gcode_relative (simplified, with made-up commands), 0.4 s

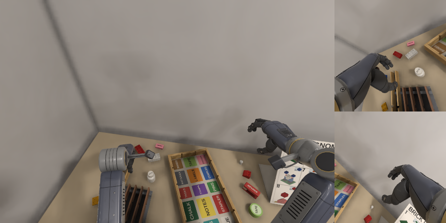R 436 -382 312, 44 0 -90, 90 -1 44, 59, tips 15 10 124, 24 83 125, 7 84 125, -10 40 66, -21 39 60. L 511 79 152, 0 -1 -100, -100 0 0, 47, tips 15 -15 124, 24 -78 125, 7 -78 125, -10 -40 66, -21 -39 60. Base. Camera 118 -14 760, 75 -12 -65, -15 -99 0

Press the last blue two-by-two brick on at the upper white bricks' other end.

T1 G91 G1 X0.5 Y2.5 Z0.7 A0.0 B0.0 C0.0 S58.5
T2 G91 G1 X0.4 Y2.1 Z-0.4 A0.0 B0.0 C0.0 S47.9
M100 (base) 35.5 50.8 4.0
